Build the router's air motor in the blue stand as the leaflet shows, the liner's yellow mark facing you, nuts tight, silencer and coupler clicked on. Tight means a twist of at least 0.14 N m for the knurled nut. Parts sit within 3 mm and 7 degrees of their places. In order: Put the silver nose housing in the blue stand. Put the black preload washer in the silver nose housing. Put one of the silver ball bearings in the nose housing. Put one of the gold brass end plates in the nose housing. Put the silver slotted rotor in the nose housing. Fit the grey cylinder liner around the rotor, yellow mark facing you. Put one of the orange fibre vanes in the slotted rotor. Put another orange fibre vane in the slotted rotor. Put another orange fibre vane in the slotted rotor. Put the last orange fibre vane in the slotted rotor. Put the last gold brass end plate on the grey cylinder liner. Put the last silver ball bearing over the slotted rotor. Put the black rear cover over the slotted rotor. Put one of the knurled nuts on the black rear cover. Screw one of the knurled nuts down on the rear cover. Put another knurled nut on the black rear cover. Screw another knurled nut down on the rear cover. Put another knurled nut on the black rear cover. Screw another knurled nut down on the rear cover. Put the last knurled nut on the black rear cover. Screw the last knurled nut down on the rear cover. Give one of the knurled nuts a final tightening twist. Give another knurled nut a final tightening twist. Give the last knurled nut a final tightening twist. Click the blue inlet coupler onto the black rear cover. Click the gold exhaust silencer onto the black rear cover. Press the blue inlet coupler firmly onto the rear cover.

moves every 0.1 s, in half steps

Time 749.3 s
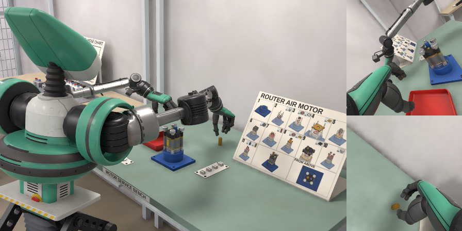C520 R551666648500600500575500566032t515523624i523570625m506570625r490540566l479539560e515606548 L493653647531594487414534537068t515495625i524412625m506412625r490460566l478461560e385622628

R496530497
R498530500
R498526500
R498518500e498502502
R500510500
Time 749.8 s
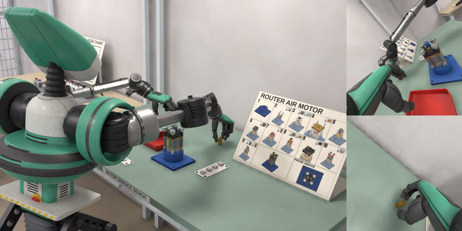C520 R551673648500600500575500566032t515523624i523570625m506570625r490540566l479539560e515609549 L493653647531594487414534537068t515495625i524412625m506412625r490460566l478461560e385622628

R500502500
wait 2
Rt500503500i500498500m500498500
Rt500509500i500492500m500492500
Rt500512500i500488500m500488500
Rt500506500i500493500m500494500
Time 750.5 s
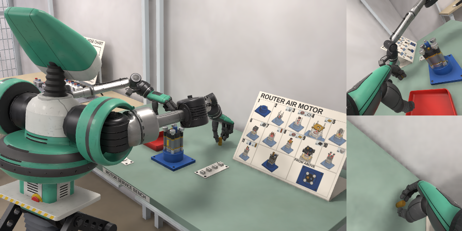C520 R551673648500600500575500566018t515531625i524563625m506563625r490540566l479539560e515609549 L493653647531594487414534537068t515495625i524412625m506412625r490460566l478461560e385622628

Rt500506498i500498499m500498499r500500499l500500499
Rt501511496i499496498m500496498r500500497l500500498
Rt502517494i499492497m500492497l501500497
Rt501514496r500500497
R500496500r500500497l501501498
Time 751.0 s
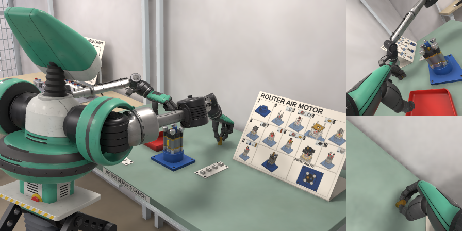C520 R551673648500600500575500566009t515536623i524560625m507560625r490540563l479539557e515609549 L493653647531594487414534537068t515495625i524412625m506412625r490460566l478461560e385622628

R500484500l501500498
R500472500r500500497l500500498
R498466500l500500498
R498466500r500501497l500500498
R500478500
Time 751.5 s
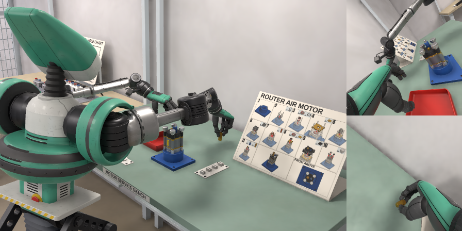C520 R551667648500600500575500566009t515536624i524560625m507560625r490540559l479540554e515606548 L493653647531594487414534537068t515495625i524412625m506412625r490460566l478461560e385622628

Rr500501498l500501498
R500498498
hold
Rm499493497r500501499l500501499
R498496498
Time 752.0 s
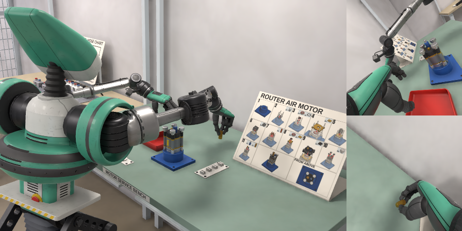C520 R551666648500600500575500566009t515536624i524560625m506560625r490541557l478541552e515606548 L493653647531594487414534537068t515495625i524412625m506412625r490460566l478461560e385622628

R493478495
R482458488r500501499
R461442472e522456461
R439434456
R421432444
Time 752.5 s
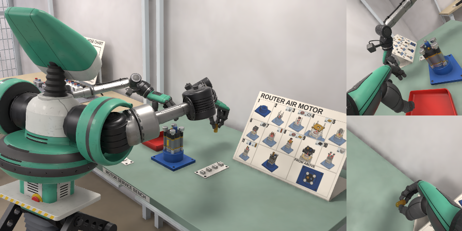C520 R543654642500600500575500566008t515536624i524560625m506559625r490542556l478542551e520598540 L493653647531594487414534537068t515495625i524412625m506412625r490460566l478461560e385622628

R412434438
R411436436e515460444 Le500502500
R409436435e509464453
R405440435e506470458
R405444435e503472464
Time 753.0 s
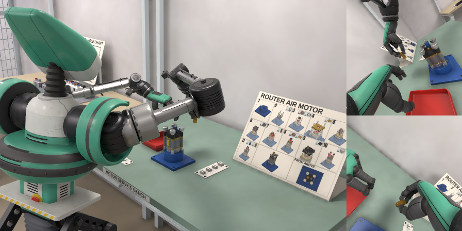C520 R519637625500600501575499566008t515536624i524560625m506559625r490542556l478542551e524588525 L493653647531594487414534537068t515495625i524412625m506412625r490460566l478461560e385622628

R409450435e500472469
R416460439e498478479
R433486455e498486487
R453512469
R475530483
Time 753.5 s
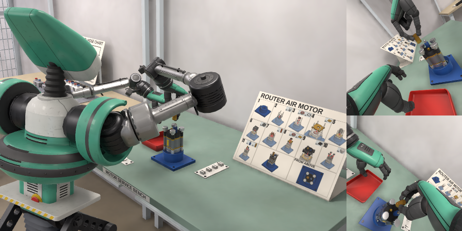C520 R499631611500600500575500566008t515536624i524560625m506559625r490542556l478542551e524584520 L493653647531594487414534537068t515495625i524412625m506412625r490460566l478461560e385623628

R493532495
R500522500
hold
R498500500
hold
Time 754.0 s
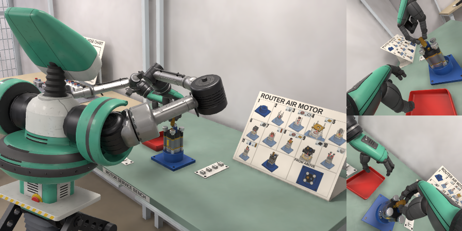C520 R498635610500600499575501566008t515536624i524560625m506559625r490542556l478542551e525585520 L493653647531594487414534537068t515495625i524412625m506412625r490460566l478461560e385623628

hold
hold
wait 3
R498504498502500498500
R496508497
R494510497502500500500
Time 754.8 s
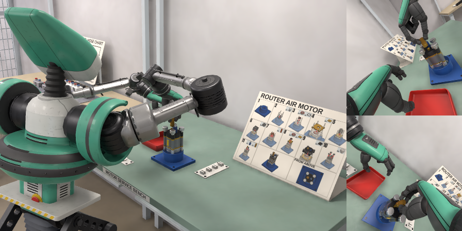C520 R497637610500600500575500566008t515536624i524560625m506559625r490542556l478542551e525586520 L493653647531594487414534537068t515495625i524412625m506412625r490460566l478461560e385623628

R494510497502500500500
R498508498502500498500
R500506500
R500506500
R500504500
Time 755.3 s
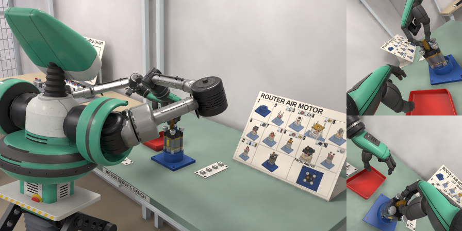C520 R497639610501600502575498566008t515536624i524560625m506559625r490542556l478542551e525587520 L493653647531594487414534537068t515495625i524412625m506412625r490460566l478461560e385623628

hold
hold
R498506500
R498510500
R500512500
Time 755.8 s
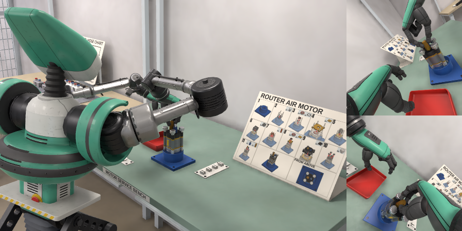C520 R497640610501600502575498566008t515536624i524560625m506559625r490542556l478542551e525587520 L493653647531594487414534537068t515495625i524412625m506412625r490460566l478461560e385623628

R500512498
R500508498
hold
hold
R500500500
R500496500
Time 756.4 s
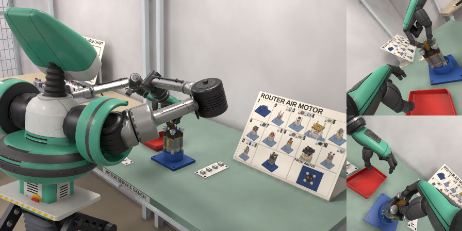C520 R497641610501600502575498566008t515536624i524560625m506559624r490542556l478542551e525588520 L493653647531594487414534537068t515495625i524412625m506412625r490460566l478461560e385623628

R500494500
Rt501508498i498495499m500496498r499501500
R500496500m500495497
Rt501511497i498493498
Rt501509497i499495498m500496498
R500498500t500503499i500498499m500499499
Rt500499500i500501500m500501500
R500500498t500499500i500502500m500502500
Rt500498500i500502500m500502500
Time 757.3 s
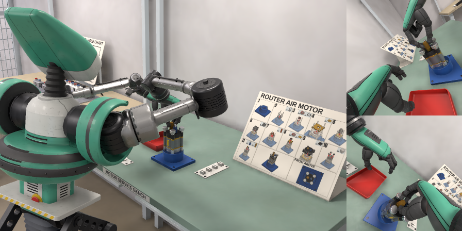C520 R497641610501600502575498566012t515534624i523562625m506560624r489543556l478542551e525587520 L493653647531594487414534537068t515495625i524412625m506412625r490460566l478461560e385623628

Rt500498500i500503500m500503500
R500502500t500493500i500506500m500506501r500499501l500499501
Rt500492500i500506500m500506501r500500503l500500503
Rt501493500m500505501r500499504l501498505
Rt501494500r501497505l501499503
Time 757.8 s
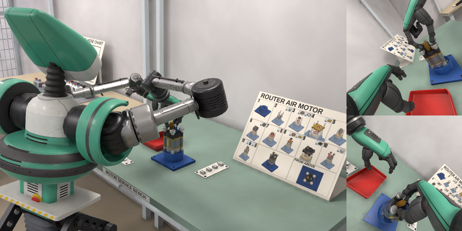C520 R497641610501600502575498566027t514526624i523567625m506567625r490542560l478540555e525588520 L493653647531594487414534537068t515495625i524412625m506412625r490460566l478461560e385623628

R498496500t501498500r500498506l501498505
R500482500t501500500i501502501e496488497
R500468500r500501503e495480495
R500458500i501500500r500500502l500500502
R498456500i500499500
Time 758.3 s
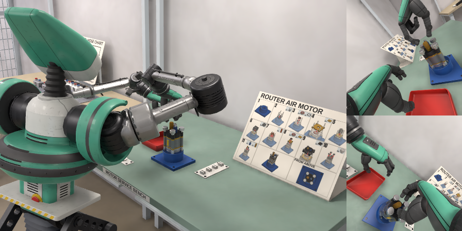C520 R497634610501600502575498566028t515525624i524569626m506568625r490540565l478539559e525585519 L493653647531594487414534537068t515495625i524412625m506412625r490460566l478461560e385622628

R498474500
R500490500
hold
hold
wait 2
Rt499496501i499505501m500497498
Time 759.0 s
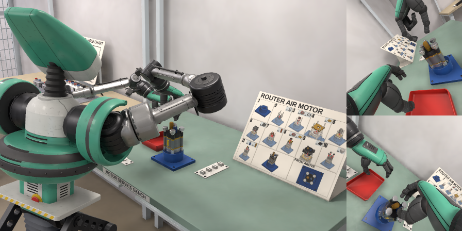C520 R497632610501600502575498566028t515525624i524569626m506568625r490540566l478539560e524584519 L493653647531594487414534537068t515495625i524412625m506412625r490460566l478461560e385623628

Rt499485502i497518502m499484486
Rt500472501i497529500m499475467
Rt501470498i494529497m500482461
Rt501477497i494520496m501492466
Ri495510497m501498483
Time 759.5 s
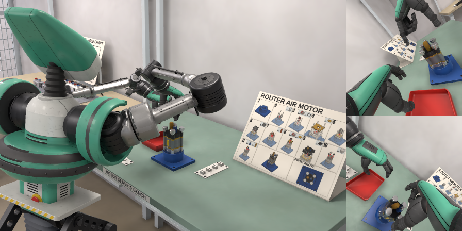C520 R497632610501600502575498566068t515491624i517604624m506544580r490540566l478539560e524584519 L493653647531594487414534537068t515495625i524412625m506412625r490460566l478461560e385623628

hold
R500500500m500500496
hold
Rt500507501i500490502
R500500498t500511501i500485502
R503500496t500513501i500483501
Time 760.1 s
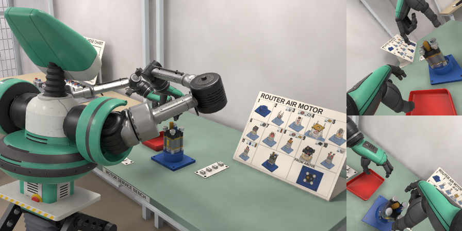C520 R497632609501600502575498566057t515497624i515594625m506543574r490540566l478539560e524584519 L493653647531594487414534537068t515495625i524412625m506412625r490460566l478461560e385623628

R503500496t500512500i500487500
R503500496t499512500i499488500
R503502496t499513500i499487500
R503502496t500513500i500488500
R503500496t500511500i500488500
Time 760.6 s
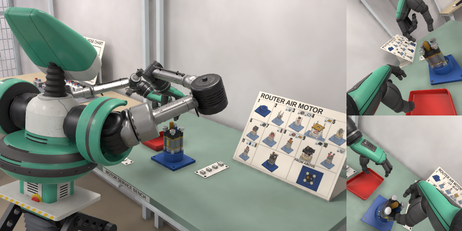C520 R498632609501600502575498566028t515515625i515574625m506543574r490540566l478539560e525584518 L493653647531594487414534537068t515495625i524412625m506412625r490460566l478461560e385623628

R503500496t500509500i500489500
R502500498498500502500t500509500i500495500
R502500498t500503500
R503500496t501510498i502488497m500500499r500500499l501500499
R503500496t500502500i500498500m500500501r500500501l501500500
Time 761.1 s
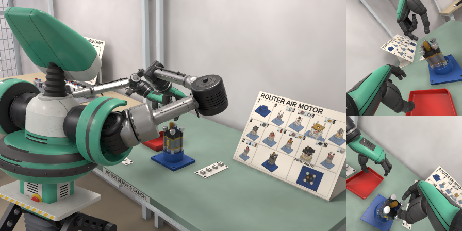C520 R499633608500600501575500566010t515527624i516562624m506543573r490540566l479539560e525585517 L493653647531594487414534537068t515495625i524412625m506412625r490460566l478461560e385623628

R503500496t500504499i500496499m500501500r501500500
R503502496t501514496i501489496m500500498r500500498l500500498
R503502496t500501501i499502501m500501500r499500500l500500499
R503500496t500504500i500497500m501500500r500500499
R503500496t499493502i498509502m500500502r500500501l500500501
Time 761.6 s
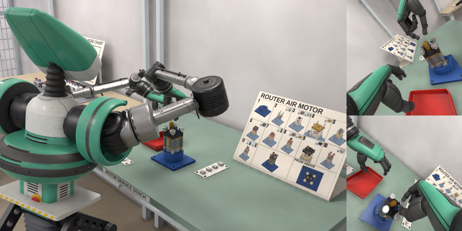C520 R500633607500600501575500566004t515532624i516560624m507544573r490540565l479539559e525585516 L493653647531594487414534537068t515495625i524412625m506412625r490460566l478461560e385623628

R502500498
R502500498i499505501r500500501
R503500496
R503502496
R503502496i500501500
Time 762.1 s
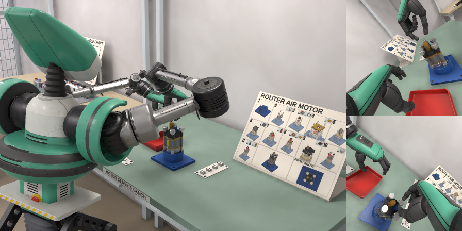C520 R500634607500600501575500566010t515529624i515565625m506544575r490540566l478539559e526586515 L493653647531594487414534537068t515495625i524412625m506412625r490460566l478461560e385623628

R503500496
R503500496498500500500
R503500496
R502504498
R502516498
